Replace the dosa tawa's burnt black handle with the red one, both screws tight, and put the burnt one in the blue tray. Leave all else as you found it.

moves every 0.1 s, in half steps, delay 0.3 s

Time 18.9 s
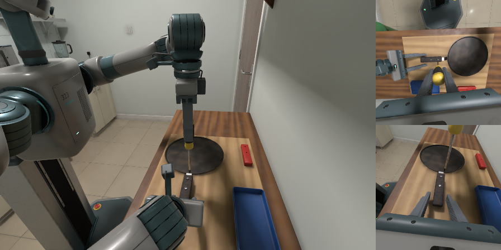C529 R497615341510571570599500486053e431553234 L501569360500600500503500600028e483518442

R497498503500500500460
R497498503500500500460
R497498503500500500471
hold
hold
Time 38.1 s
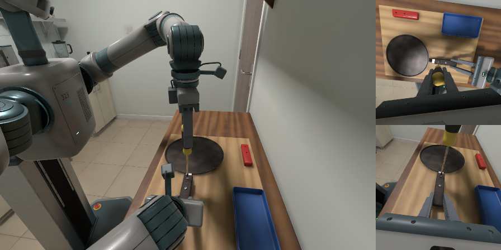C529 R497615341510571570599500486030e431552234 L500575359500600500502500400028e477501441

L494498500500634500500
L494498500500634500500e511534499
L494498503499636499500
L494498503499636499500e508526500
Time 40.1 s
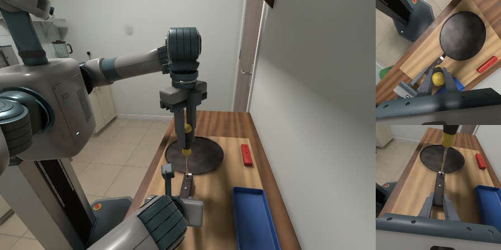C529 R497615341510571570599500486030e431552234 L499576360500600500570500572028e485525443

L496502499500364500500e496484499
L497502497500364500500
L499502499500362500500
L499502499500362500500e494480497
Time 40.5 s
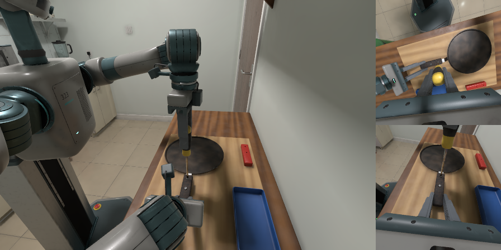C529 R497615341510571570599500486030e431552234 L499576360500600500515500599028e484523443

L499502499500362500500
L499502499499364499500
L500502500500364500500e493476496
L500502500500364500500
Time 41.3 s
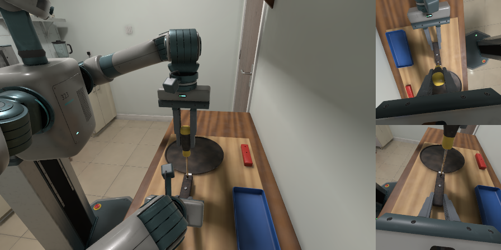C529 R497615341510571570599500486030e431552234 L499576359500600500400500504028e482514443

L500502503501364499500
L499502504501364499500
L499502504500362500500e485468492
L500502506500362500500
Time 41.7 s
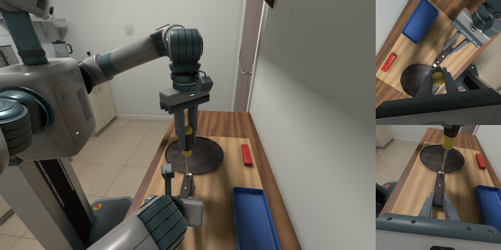C529 R497615341510571570599500486030e431552234 L500576359500600500430500429028e480509442

L497502506500362500500
L496502504501364499500e481464488
L496502504501364499500
L496502504500372500500e478460485
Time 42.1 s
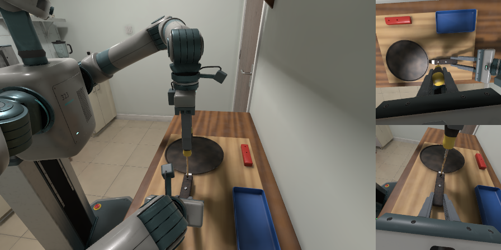C529 R497615341510571570599500486030e431552234 L500576359500600500507500400028e478503442

L496502504500410500500
L497502503500454500500
hold
hold
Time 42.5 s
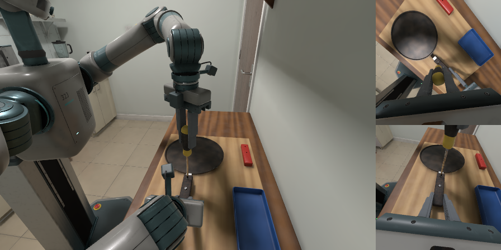C529 R497615341510571570599500486030e431552234 L500576360500600500578501437028e474496440

L497502503
L497500503
L497494503
L497486503500508500500
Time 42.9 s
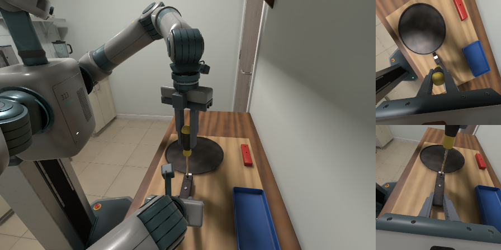C529 R497615341510571570599500486030e431552234 L500576360499600501589501454028e473494439

L499486501500546500500
L497490500500590500500
L499496499500622500500e523542505
L499496499499632499500
L499496499500634500500e518540501
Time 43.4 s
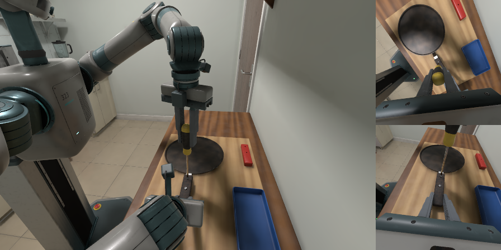C529 R497615341510571570599500486030e431552234 L500575360500600501584501446028e473494440

L497498500500634500500
L496498499500636500500e515538498
L496498499500636500500
L494498500500636500500
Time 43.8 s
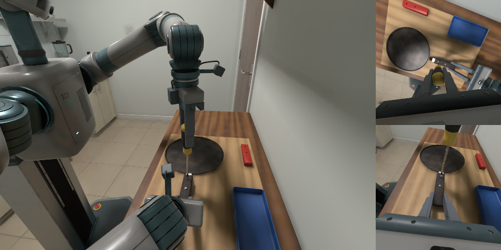C529 R497615341510571570599500486030e431552234 L500574360500600500523500403028e477501442

L494498500500634500500e513536498
L494500500500634500500
L494498500500634500500e508528497
L493498502500636500500
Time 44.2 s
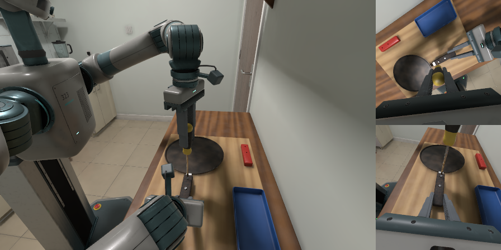C529 R497615341510571570599500486030e431552234 L500574359500600500442500418028e480507442

L494498503499636499500
L494498503499636499500e508528500
L496498504500634500500
L496498504501634499500
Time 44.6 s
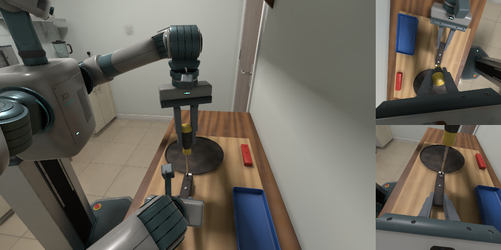C529 R497615341510571570599500486030e431552234 L499574359500600500401500488028e482513442

L496498504500634500500e506524497
L496498504500636500500
L497498506500636500500
L499498504499636499500e506522497
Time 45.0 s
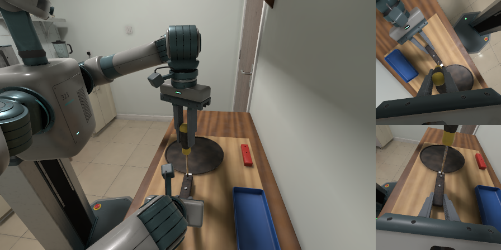C529 R497615341510571570599500486030e431552234 L499574359500600500424500565028e483518442

L499498504499634499500
L499498504500634500500
L499498504500628500500e503516494
L499506504500590500500
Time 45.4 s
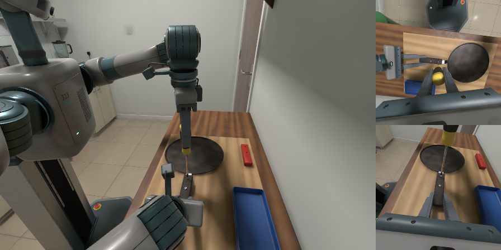C529 R497615341510571570599500486030e431552234 L499575360500600500498500600028e484522442

L497512503500538500500e499492501
L496512502500466500500e496478502
L497504500500412500500e493466502
L496504499500378500500
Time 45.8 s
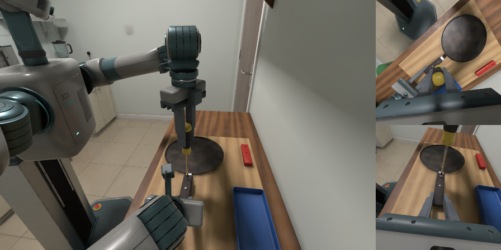C529 R497615341510571570599500486030e431552234 L499575360500600500567500574028e485524442

L496502499500366500500
L496502499500364500500e493478499
L497502497500364500500
L499502499500364500500
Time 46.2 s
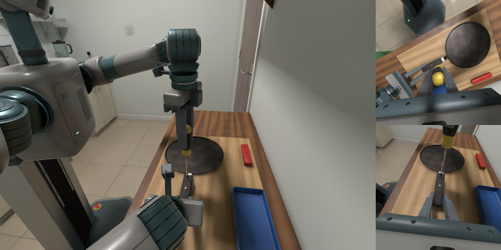C529 R497615341510571570599500486030e431552234 L499576360500600500535500594028e484520443

L499502499500364500500e493476493
L499502499500366500500
L500502500500370500500
L500502500500370500500
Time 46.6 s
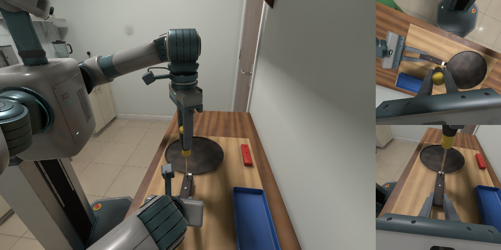C529 R497615341510571570599500486030e431552234 L499576359500600500454500589028e482515443

L500502500500368500500
L500502500501366499500
L500502500501364499500
L500502503500362500500e488472492
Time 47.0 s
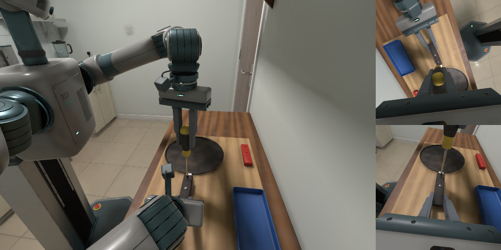C529 R497615341510571570599500486030e431552234 L499576359500600500404500528028e481511443

L502502504500362500500
L502502504500364500500
L499502504501364499500e484466488
L499502504501364499500
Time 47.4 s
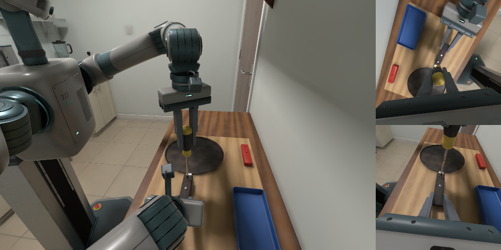C529 R497615341510571570599500486030e431552234 L500576359500600500414500448028e479507442

L499502504501364499500e480460487
L497502506500364500500
L497502506500362500500e477462484
L496502504500362500500
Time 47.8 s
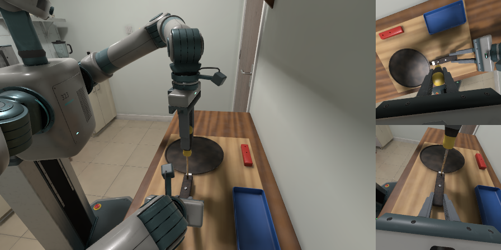C529 R497615341510571570599500486030e431552234 L500576359500600500481500402028e477500441

L496502504500366500500e474460479
L494502503500402500500
L496502502500446500500
hold
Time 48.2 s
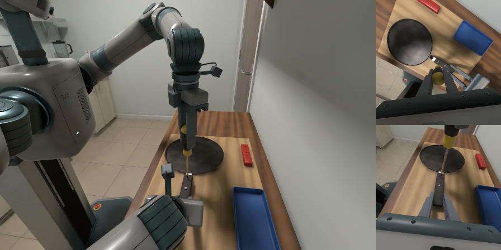C529 R497615341510571570599500486030e431552234 L500576360500600500561500421028e472493439

L496502502500496500500
hold
hold
L497494503
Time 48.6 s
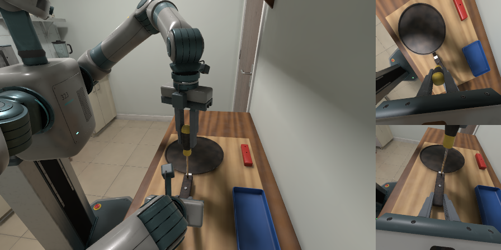C529 R497615341510571570599500486030e431552234 L500576360500600500589501454028e470489437

L499488501500504500500
L499486501500538500500
L497488500500582500500
L499494499500618500500e524540509
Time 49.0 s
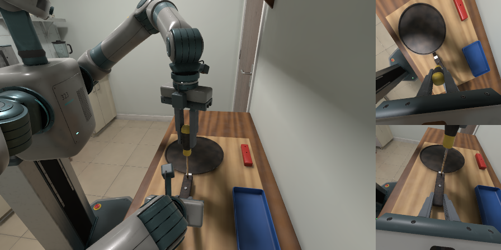C529 R497615341510571570599500486030e431552234 L500576360500600500589500454028e469488437

L499496499500632500500
L499498499500634500500
L497498500500634500500e524546506
L497498500500634500500
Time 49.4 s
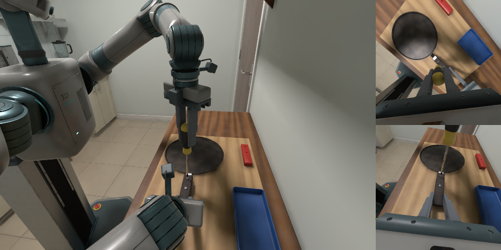C529 R497615341510571570599500486030e431552234 L500574360500600500563500423028e472492439

L496498499500636500500e518538501
L496498499500636500500
L496498499500636500500e514536502
L494498500500634500500
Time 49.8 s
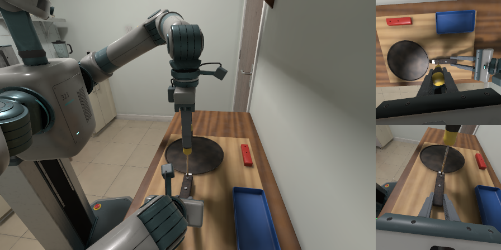C529 R497615341510571570599500486030e431552234 L500574359500600500485500401028e476500441

L493498502500634500500
L493498502500634500500e513536501
L494498503500636500500
L494498503499636499500e510528501
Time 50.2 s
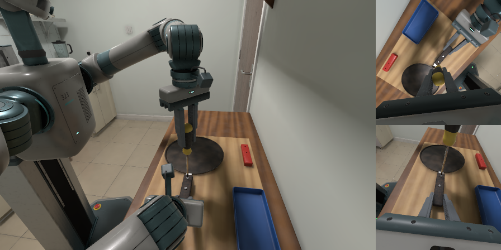C529 R497615341510571570599500486030e431552234 L500574359500600500416500445028e479506442

L494498503499636499500
L494498503500634500500
L496498504500634500500e508530497
L496498504500634500500
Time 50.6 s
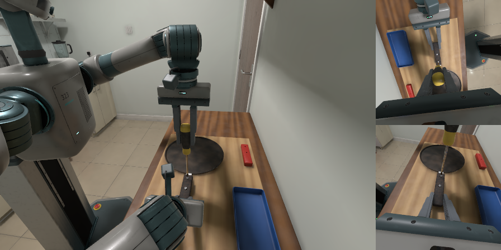C529 R497615341510571570599500486030e431552234 L499574359500600500403500525028e481512442

L497498506500636500500e506524500
L499498504500636500500
L500498506500636500500
L499498504500634500500e504522498
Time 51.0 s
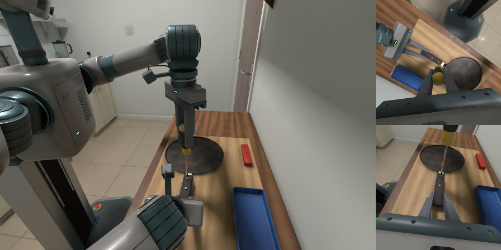C529 R497615341510571570599500486030e431552234 L499574359500600500454500589028e483517443

L499498504499632499500
L499504504499598499500
L497512503500550500500
L497512503500482500500
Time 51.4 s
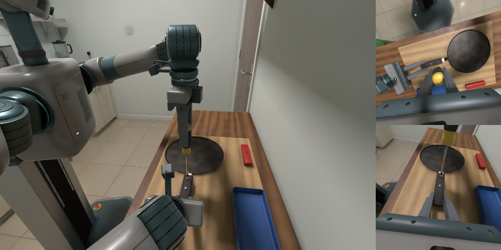C529 R497615341510571570599500486030e431552234 L499574360500600500535500594028e484521443

L497508500500426500500e498494496
L496504499500390500500e496482499
L496504499500376500500
L496502499500372500500
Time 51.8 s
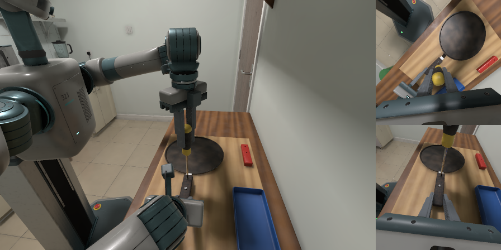C529 R497615341510571570599500486030e431552234 L499576360500600500567500574028e485524443

L496502499500372500500
L499502499500372500500e494480497
L499502499500372500500
L499502499500372500500
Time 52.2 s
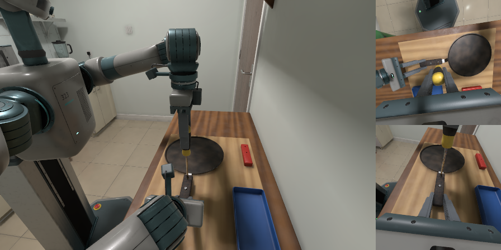C529 R497615341510571570599500486030e431552234 L499576360500600500503500600028e484520443

L499502499500370500500e494480495
L500502500500370500500
L500502500500370500500
L500502500500372500500e491476492
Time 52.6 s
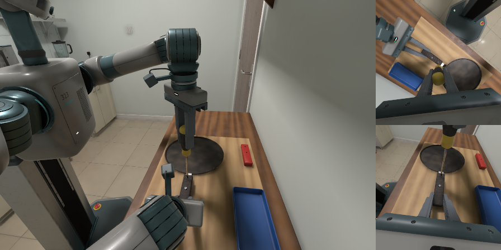C529 R497615341510571570599500486030e431552234 L499576359500600500432500573028e483517443

L500502500500372500500
L501502501500372500500
L501502501501372499500e488472492
L500502503501372499500
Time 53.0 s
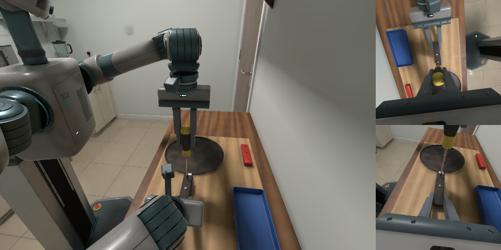C529 R497615341510571570599500486030e431552234 L499576359500600500400500503028e482512442

L500502503501372499500e485466492
L499502504500370500500
L500502506500370500500
L499502504500372500500e484468491
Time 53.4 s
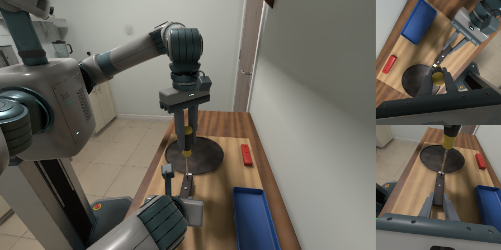C529 R497615341510571570599500486030e431552234 L500576359500600500427500432028e480507442

L499502504500372500500
L497502506501372499500
L496500504501374499500e478464485
L496500504500406500500
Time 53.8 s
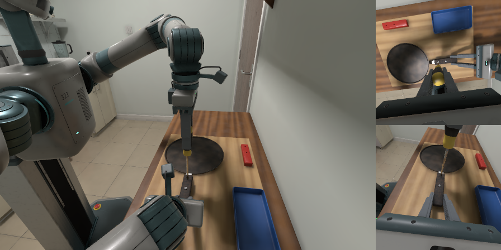C529 R497615341510571570599500486030e431552234 L500576359500600500496500400028e477501441

L497500503500448500500
hold
hold
hold
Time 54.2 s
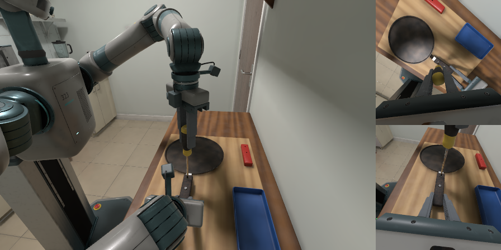C529 R497615341510571570599500486030e431552234 L500576360500600500564500423028e473495440

L497492503
L497482503
L497480503
L497484497500502500500
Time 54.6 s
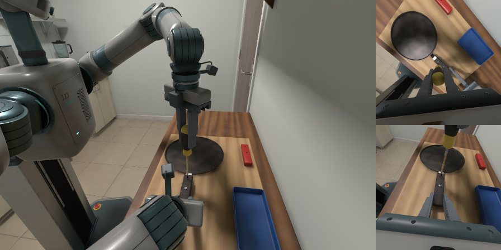C529 R497615341510571570599500486030e431552234 L500576360500600500570501428028e473494439

L495492482500516500500
L493496461500532500500
L491500448500542500500e502520448
L490500445499548499500
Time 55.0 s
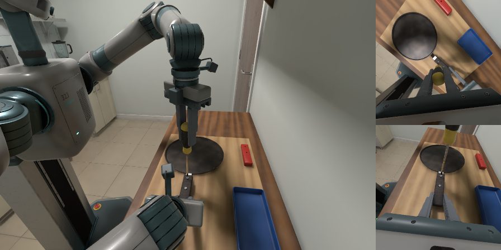C529 R497615341510571570599500486030e431552234 L500574360500600500570501428028e473493440

L493498464499574499500
L495498482499602499500
L497500494500622500500e515538495
L497498500500628500500
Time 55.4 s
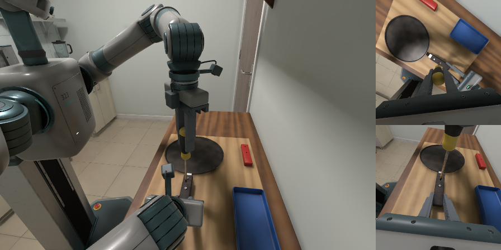C529 R497615341510571570599500486030e431552234 L499574352499600501552501414028e473496432

L496498499500630500500
L496498499500630500500e513534501
L494498500500630500500
L496498502500630500500
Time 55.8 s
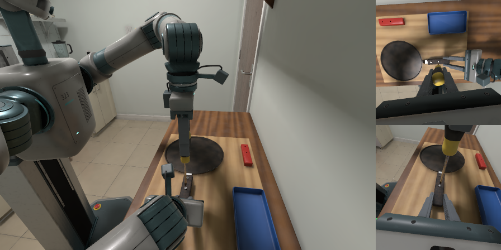C529 R497615341510571570599500486030e431552234 L499574349500600500486500401028e475502431

L494498500500630500500e510530498
L496498502499630499500
L494498503499630499500
L494498503500630500500e508528500
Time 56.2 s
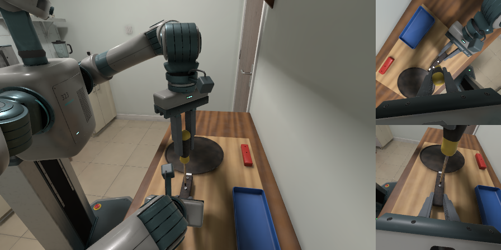C529 R497615341510571570599500486030e431552234 L498574349500600500419500442028e478508431

L494498503500630500500
L494498503500630500500
L494498503499630499500e507524498
L496498504499630499500
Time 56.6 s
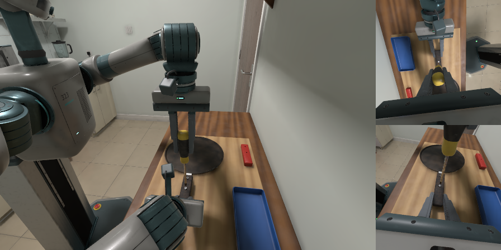C529 R497615341510571570599500486030e431552234 L498574349500600500402500518028e480513432

L496498504499630499500
L497498506500624500500e504520496
L497506506500586500500
L497514503500544500500
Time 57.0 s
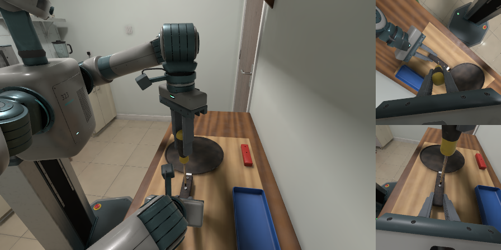C529 R497615341510571570599500486030e431552234 L497574349500600500445500584028e481517432

L497518503
L499516501500494500500
L497510500500454500500
L496506499500408500500e497490494
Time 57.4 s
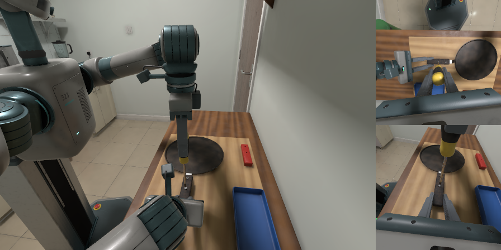C529 R497615341510571570599500486030e431552234 L497575349500600500500500600028e482520433

L497506497500378500500
L499506499500366500500
L499506499500364500500e494484495
L500506500500364500500
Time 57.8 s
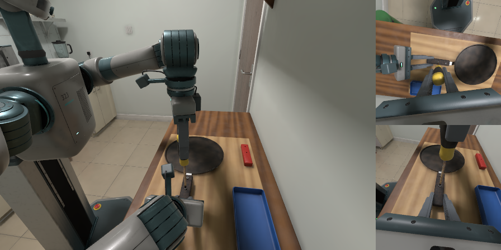C529 R497615341510571570599500486030e431552234 L497577349500600500477500597028e482520433

L500506500500362500500
L500506500500362500500e493480493
L500504500500362500500
L501504501500364500500
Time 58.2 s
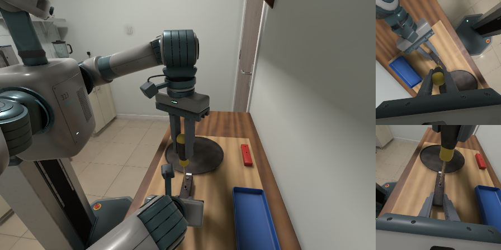C529 R497615341510571570599500486030e431552234 L497577349500600500413500549028e481516432

L501504501500364500500e491476492
L500504503500364500500
L500504503501364499500
L500504503501364499500e487472491
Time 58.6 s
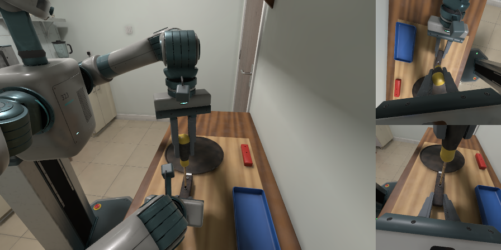C529 R497615341510571570599500486030e431552234 L498577349500600500405500468028e480512432

L499504504500364500500
L499504504500362500500e484468491
L499504504500362500500
L499504504500364500500
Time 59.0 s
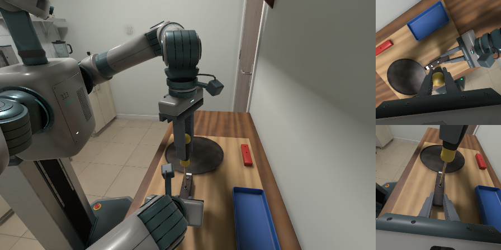C529 R497615341510571570599500486030e432552234 L498577349500600500460500408028e478507431

L496504504501364499500e481466488
L496504504501372499500
L496504504501410499500
L497504503500454500500
